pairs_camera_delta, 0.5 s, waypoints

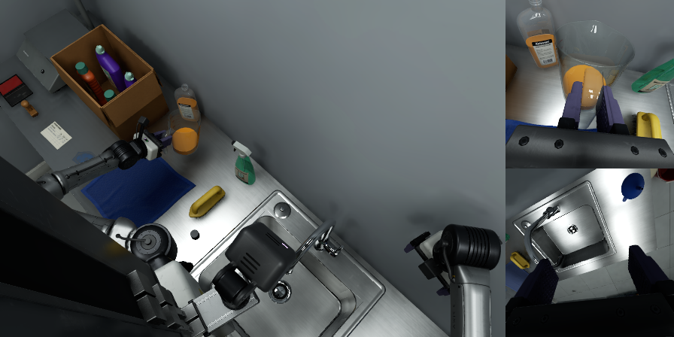R 381 212 816, 2 43 90, 50 77 -39, 94. L -310 -107 1341, 62 -37 69, 72 61 -32, 22. Base. Camera 1386, -2 -43 -90

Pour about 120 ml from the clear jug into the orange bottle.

R: position x=+0 y=-1 z=-1 | L: position x=+4 y=-10 z=-28 rotation rx=-3.1 ry=-9.5 rz=-15.9 grip=-22 | base forward=+0 left=+0 turn_left=+0.0
